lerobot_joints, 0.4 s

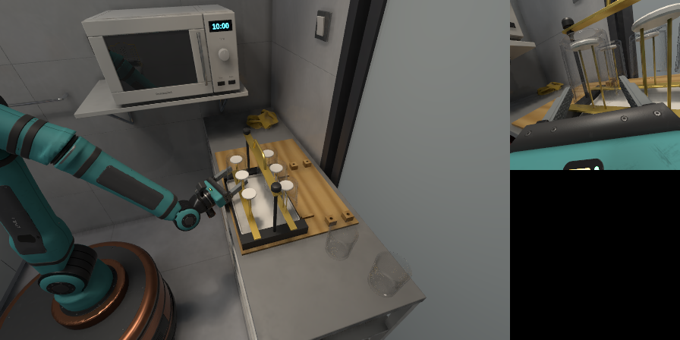R joints 20 3 140 150 71 17, 690 -122 868, 96 14 22, 14 -99 1, 85. Base. Camera 421 -724 1420, 39 67 -63, 85 -52 -3
{"j1.pos": 20.4, "j2.pos": 2.7, "j3.pos": 140.4, "j4.pos": 150.2, "j5.pos": 70.6, "j6.pos": 17.5, "grip.pos": 77, "forward.pos": 0.0, "left.pos": 0.0, "turn_left.pos": 0.0}

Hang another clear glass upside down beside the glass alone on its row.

{"j1.pos": 23.4, "j2.pos": -1.4, "j3.pos": 143.4, "j4.pos": 146.8, "j5.pos": 70.5, "j6.pos": 19.4, "grip.pos": 77, "forward.pos": 0.0, "left.pos": 0.0, "turn_left.pos": 0.0}
